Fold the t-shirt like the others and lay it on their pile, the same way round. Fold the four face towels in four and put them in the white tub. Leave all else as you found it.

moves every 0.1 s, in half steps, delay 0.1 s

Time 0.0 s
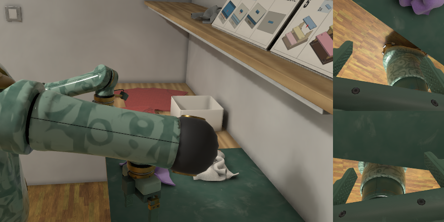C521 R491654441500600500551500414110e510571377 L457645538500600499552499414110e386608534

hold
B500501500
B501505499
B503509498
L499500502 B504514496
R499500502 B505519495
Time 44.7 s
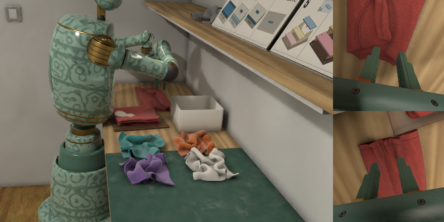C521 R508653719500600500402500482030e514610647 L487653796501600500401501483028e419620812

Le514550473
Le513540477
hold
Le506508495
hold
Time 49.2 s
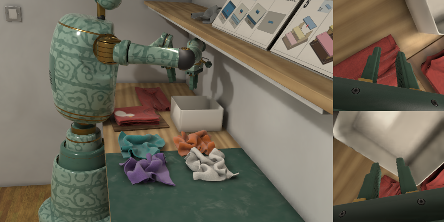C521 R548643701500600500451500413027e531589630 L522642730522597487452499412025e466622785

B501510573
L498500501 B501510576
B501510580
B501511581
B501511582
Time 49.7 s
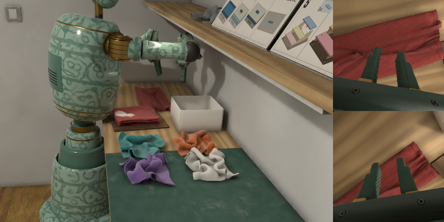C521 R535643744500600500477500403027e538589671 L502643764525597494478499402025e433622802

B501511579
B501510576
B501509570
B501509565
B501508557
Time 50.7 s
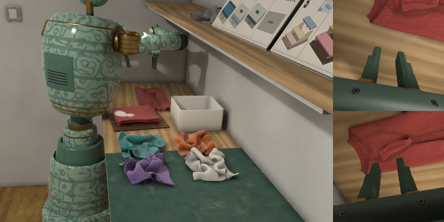C521 R497643795500600500517500402027e529589729 L459643801526597504519499402025e381622808

hold
hold
hold
hold
hold
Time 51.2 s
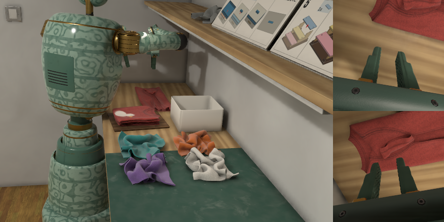C521 R497643795500600500518500402027e529589729 L459643800525597504519499402025e381622808

R500500500 L500500500
R505506512 L505506506
R510514524 L509514513501500498500
R514522536 L513524521
R518528545 L515530526501500498500
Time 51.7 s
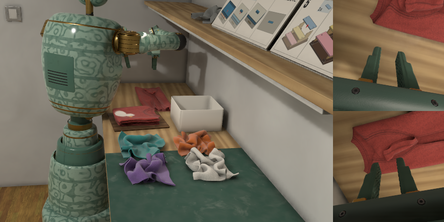C521 R499646799500600500517500402027e527590732 L461646803526596504519499402025e381625806

R519536549 L517538526501502496500
R519542549 L519542527501502496503
R518546545 L520546525503500497500e511536470
R516546538 L520548523503500497500
R511550533 L520550517501500496500
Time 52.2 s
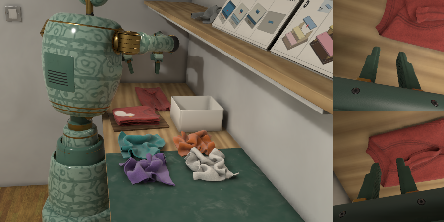C521 R504657811499600499517500402027e518596740 L466657810528596505518499402028e384633799

R506552527 L521550515501500496500
R502554521 L522552511
R501554517 L521554506503500497500
R498556512 L520554504
R497554510 L518552503
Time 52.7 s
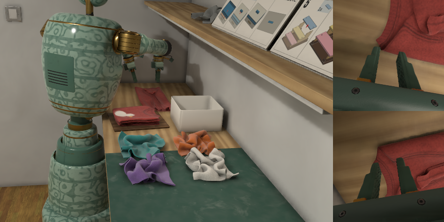C521 R505672817499600500517500402027e508603746 L472672813530595505517500402028e387638794

R498544506 L513542504
R499534504 L510532501
R499516502 L504516499
hold
hold
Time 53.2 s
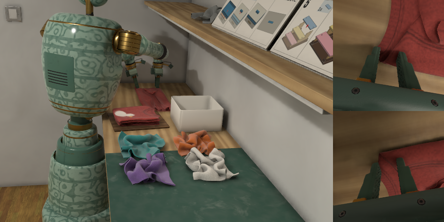C521 R505679818500600500518500402027e504607747 L474679813530595506517500402028e388639792

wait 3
L498496499
hold
hold
L500500500
hold
hold
R500502500 L501502498
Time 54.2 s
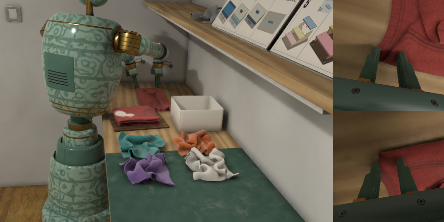C521 R505679818500600500517500402027e504607747 L474679814531595506518500402028e388639792

R500504500 L501504498
R499506498 L498504499
R499504498 L498504499
R500504500 L500504500
R500504500 L501504498
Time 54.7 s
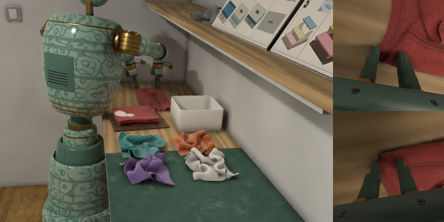C521 R505681818500600500517500402027e503608747 L474680814531595506518500402028e388639792

R498506499 L499504498
R498506499 L498506499
R500506500
R500506500 L500504500
R500506500
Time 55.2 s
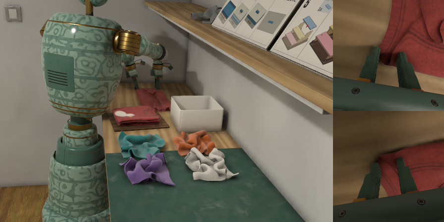C521 R505682818500600500517500402027e502608748 L474681814531595506517500402028e388640792

hold
L500506500
R501506498500500500496 L500506500500500500494
L499504498
R499506496500500500494 L499506496499500502490
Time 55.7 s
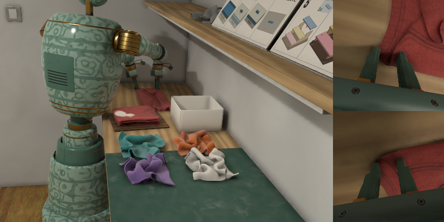C521 R505682818500600500517500402023e502608748 L474681813531595505517500402028e388640792

R499506496 L501506496499500502490
R502506494502500501496 L502506494500500500490
L499506496500500500497
R502506494500500500497 L499506496500500500492
L499506496
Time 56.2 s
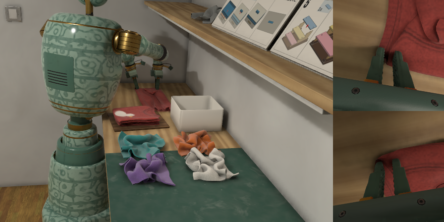C521 R505682817500600500518500402012e504608746 L474681812531595505517499402010e388640791

R502506494500502500497 L499506496501500502497
R500506494 L499506496
R500506494499500502497 L502506494500500500497
R502506494 L500506494
R502506494 L500506494
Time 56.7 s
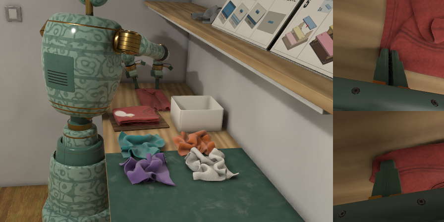C521 R505682816500600500517500401000e506608746 L474681811531595506517500402003e388640791

R502506492
L500506494
L499506496
hold
hold
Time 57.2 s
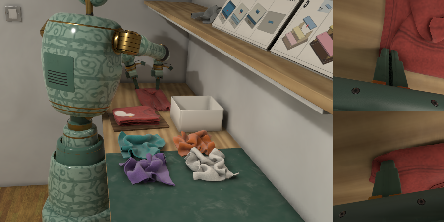C521 R505682815500600500517500401000e507609745 L474681811531595506517500402003e388640791

R501502496
R501500496
R501496498
R501492498
R501490498
R501488498500500500516
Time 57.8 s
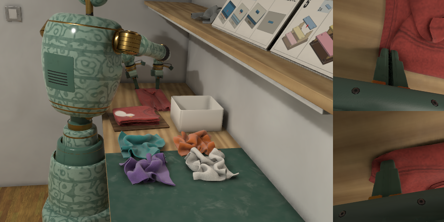C521 R505681815500600500517500402000e508608744 L474681811531595506517500402003e388640791

R501488498
R501488498500500500534
R501492496
R501498496
R501504498
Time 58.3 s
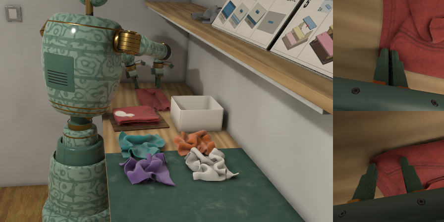C521 R505679814500600500517500401038e510607744 L474681811531595506517500402003e388640791

R500510500
R498510499
R498510499
hold
hold
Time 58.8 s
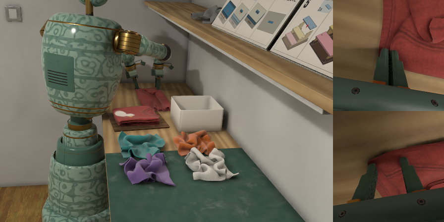C521 R505681814500600500517500402038e509608744 L474681811531595506517500402003e388640791

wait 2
R500502500
R500504500
R500506500
R501506498
R501508498
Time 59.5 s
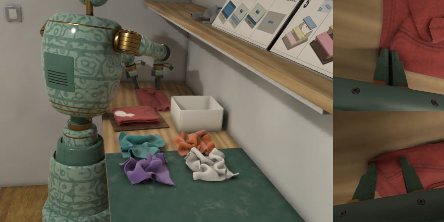C521 R505682814500600500517500401038e508608744 L474681811531595506517500402003e388640791

hold
R500506500
hold
hold
hold
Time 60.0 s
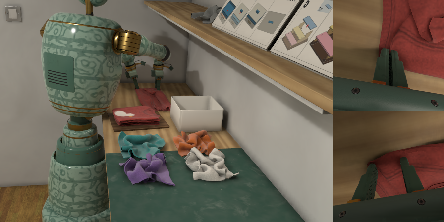C521 R505682814500600500517500401038e508608744 L474681811531595506517500402003e388640791

R500508500
hold
R501506498500500500496
hold
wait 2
R501508498500500500495
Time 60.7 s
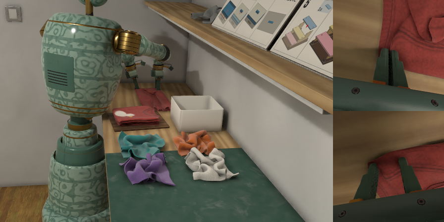C521 R505682814500600500517500402034e508608744 L474681811531595506517500402003e388640791

hold
R501506498
hold
R501506498500500500497
hold
R501508498
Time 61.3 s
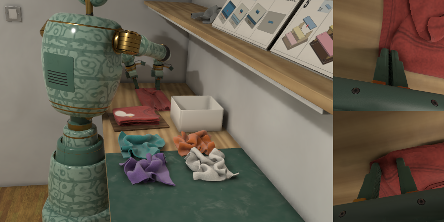C521 R505682814501600499517499402027e508608744 L474681811531595506517500402003e388640791

hold
R501506498502500501495
hold
R501508498
hold
R501506498500500500496
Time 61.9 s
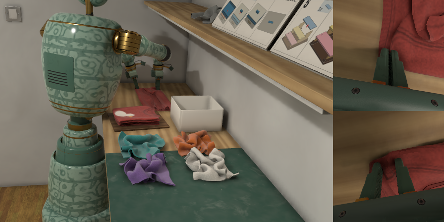C521 R505682814500600500517500402022e509608743 L474681811531595506517500402003e388640791

hold
R501508498
hold
R501508498500500500495
hold
R501506498
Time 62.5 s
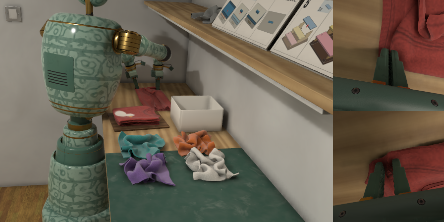C521 R505682813501600500517500401015e509608743 L474681811531595506517500402003e388640791

hold
R501508498499500502496
hold
R501506498500500500500
hold
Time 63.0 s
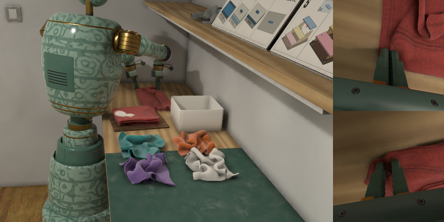C521 R505682813500600500517500401012e509608743 L474681811531595506517500402003e388640791

R501508498500500500497
R501508498500500500497
hold
hold
R501508498500500500497
hold
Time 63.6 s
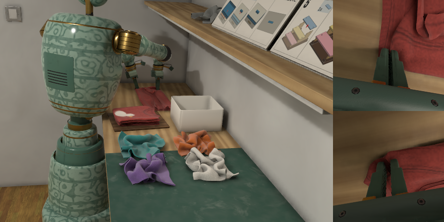C521 R505682813500600500517500402006e510608743 L474681811531595506517500402003e388640791

R501506496
hold
R501508498
R501508498498500499490
hold
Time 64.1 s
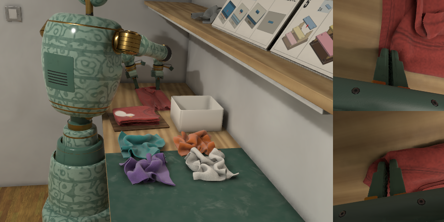C521 R505682813500600500518500402005e510608743 L474681811531595506517500402003e388640791

hold
hold
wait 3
R501506498500502500510
R501506498500502500505
hold
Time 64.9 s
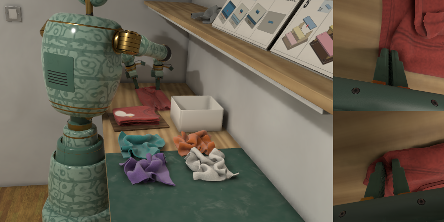C521 R505682813501600500517500401010e510608743 L474681811531595506517500402003e388640791

hold
R500506500499500502506
hold
R500504500500500500509
R500504500
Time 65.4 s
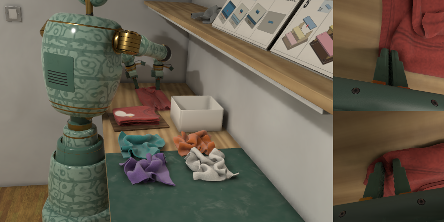C521 R505682813500600500517500401021e509608743 L474681811531595506517500402003e388640791

R502504501500500500506
R499504502
R499504502500500500506
hold
R500504500500500500506
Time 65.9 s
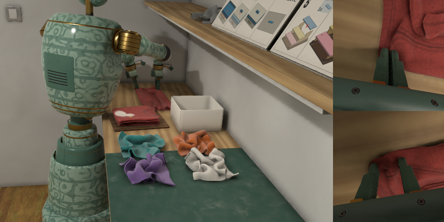C521 R505682814500600500517500401033e509608744 L474681811531595506517500402003e388640791

R501504502
hold
hold
R500504500500500500497
R500504500500500500496
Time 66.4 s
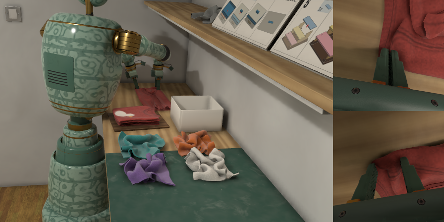C521 R505682814500600499517499401037e508608744 L474681811531595506517500402003e388640791

hold
R502504501502500501503
hold
hold
hold
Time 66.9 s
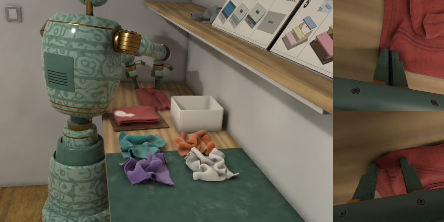C521 R505682814500600500517500401038e508608744 L474681811531595506517500402003e388640791

hold
R501506498498500499500
R501506498496500499500
R501506498494500498500
R501506498492498498500
R502506499
hold
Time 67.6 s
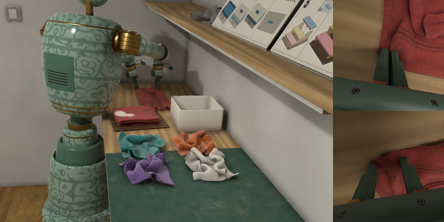C521 R505682814501600495518495402038e504608747 L474681811531595506517500402003e388640791

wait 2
R501508498
hold
R501506498498500499495
R501506496
R502506494500500500496
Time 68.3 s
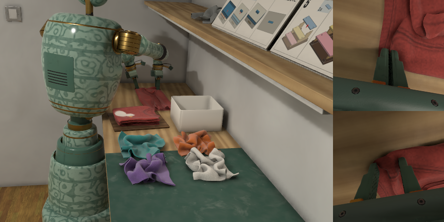C521 R505682814501600495518495402033e503608747 L474681811531595506517500402003e388640791

R502506492
R502506492500500500495
R502506492
R502508492498500499496
hold
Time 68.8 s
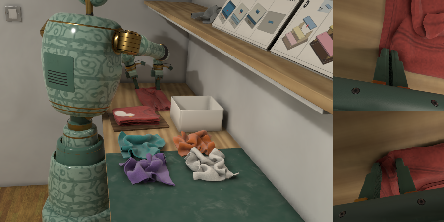C521 R505682813502600495518495402021e506608746 L474681811531595506517500402003e388640791

R502506492500500500495
hold
R502508492499502502495
R502508492
R502506492498500499496
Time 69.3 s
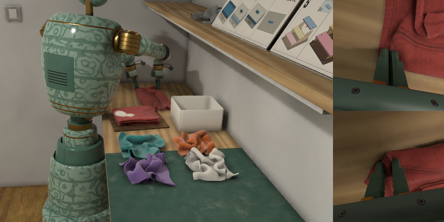C521 R506682812501600496517496402013e508608744 L474681811531595506517500402003e388640791

R502506492
R502508492498500499497
R502506492
R502506492
R502508492
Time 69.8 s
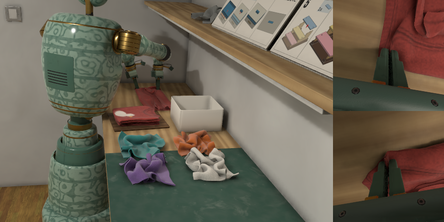C521 R506682811502600495518495402005e509608744 L474681811531595505517500402003e388640791

hold
R502506494
hold
hold
hold
R501500496499500502500 L499498496499500502500
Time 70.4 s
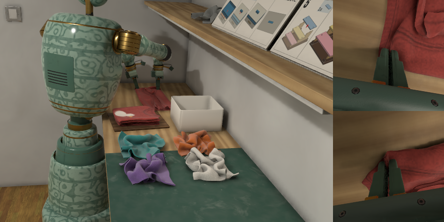C521 R506682810502600495518495402005e510608743 L474681811531595506517500402003e388640791

R502492494 L500488492
R502480492502500501500 L503476484
R503472490504500501500 L502466480
R505470485 L504462474
R505470483502502501500 L505462470499500502500
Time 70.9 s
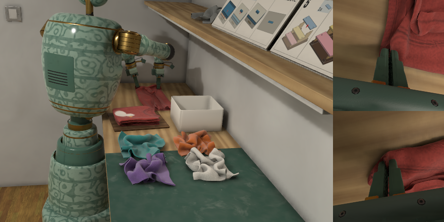C521 R507677808500600497518497402005e516605740 L475674807531595505517500402003e389640791

R506470481502502501500 L503462468
R507472477504500501500 L503464463
R508474475 L503468461
R508474473502500501500 L506470460
R507476471 L506472460
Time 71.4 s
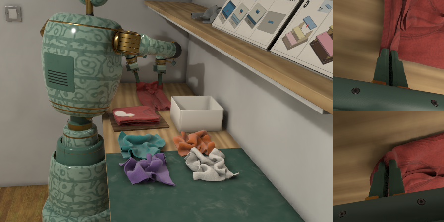C521 R509670802500600500517500401005e524601733 L476665797530595505517500402003e392638791

R507478469 L504474457
R507478469 L504476457
R507480469 L507478456
R507482469 L507480456
R507484469 L506484460
